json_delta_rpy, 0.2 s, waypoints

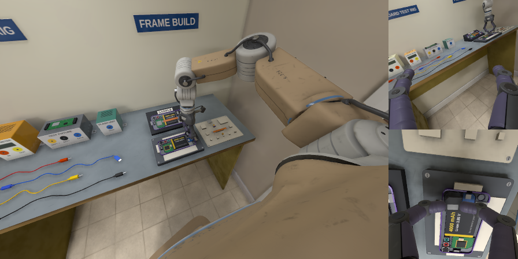R 451 -288 857, 0 0 -100, -98 19 0, 20, tips 0 -19 130, 0 17 131. L 171 484 980, 72 -70 -7, -69 -68 -25, 126, tips 0 75 146, 0 -74 147. Base. Head -37 45. Camera 87 -47 1332, 56 -42 -71, -60 -80 0

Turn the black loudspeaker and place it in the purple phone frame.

{"right": {"position": {"x": 0.1, "y": 0.4, "z": -2.0}, "rotation": {"roll": -0.1, "pitch": 0.1, "yaw": -4.1}, "grip": 0.04, "thumb": {"thumb_x": 0.0, "thumb_y": 4.1, "thumb_z": -2.1}, "index": {"index_x": 0.0, "index_y": -5.8, "index_z": -2.9}}, "left": {"position": {"x": 0.0, "y": -0.2, "z": 0.0}, "rotation": {"roll": 0.1, "pitch": -0.1, "yaw": 0.0}}, "base": {"forward": 0.1, "left": 0.0, "turn_left": 0.0}, "head": {"pan": 0.1, "tilt": 0.0}}
